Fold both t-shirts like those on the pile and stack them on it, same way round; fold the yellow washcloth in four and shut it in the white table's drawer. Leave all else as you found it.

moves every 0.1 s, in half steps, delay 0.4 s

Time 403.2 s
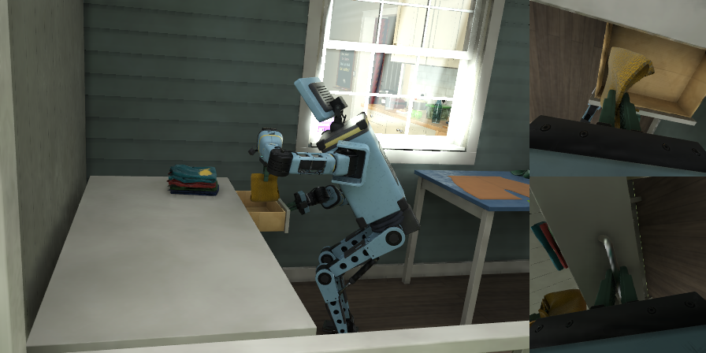C515 R538704853410537478536593509010e634700925 L513657818500600500476500597009e525616742

hold
L502522500
L504544502
L504554502498498498500e500520498
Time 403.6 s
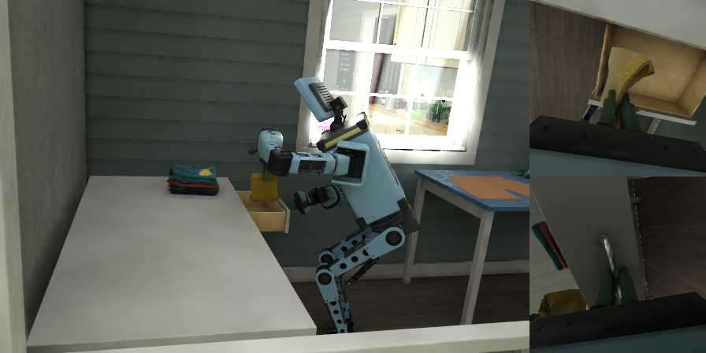C515 R538704853410537478536593509010e634700925 L513657818500600500476500597009e525616742

L502554502
L502554500498500500500
L500554500498500500500
L500552502496498500500
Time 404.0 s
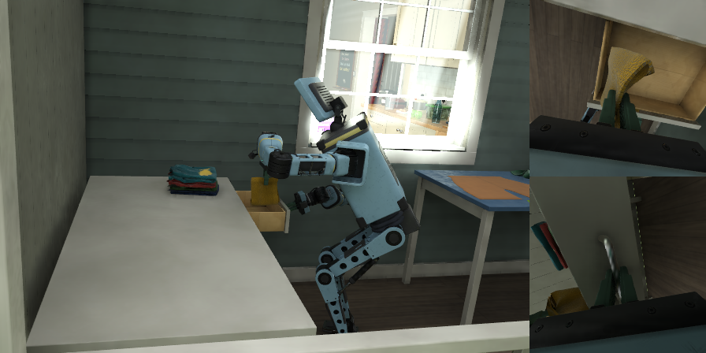C515 R538704853410537478536593509010e634700925 L514663818500600499476501597009e525618742

L500550504494498500500
L500544504492498498500
L500538506490500497500
L498534508488500497500
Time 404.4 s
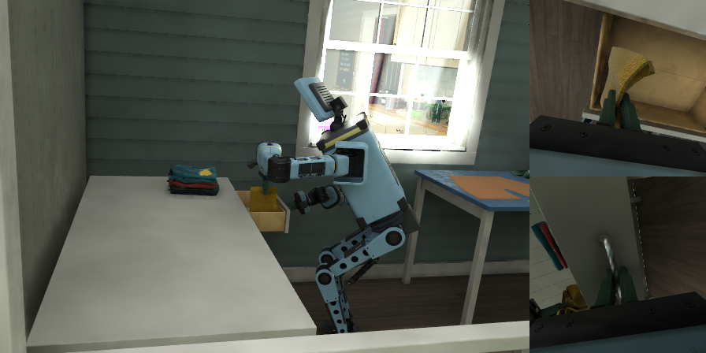C515 R538704853410537478536593509010e634700925 L513675818501600497476503597009e525623742

L499532512486498497500
L499530514484498497500e484508543
L497528516484500497500e483502551
L495526520484500497500
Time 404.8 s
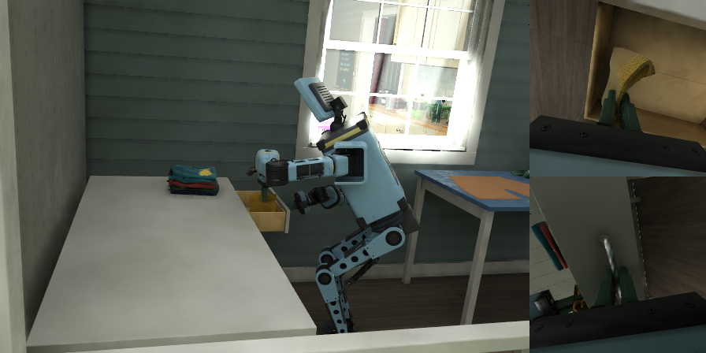C515 R538704853410537478536593509010e634700925 L513684819503600491476509597009e523628746

L495524522482500495500
L495524522482500495500
L495524522482500495500
L495522524484500497500
